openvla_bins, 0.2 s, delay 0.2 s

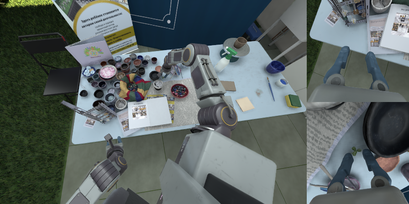R 84 -222 849, -13 31 94, -89 -45 2, 21. L -207 203 540, -39 -24 89, 92 -7 39, 34. Base. Camera 738, 0 -36 -93

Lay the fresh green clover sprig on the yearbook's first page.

128 129 131 122 140 125 74 128 128 128 128 128 128 121 128 128 128
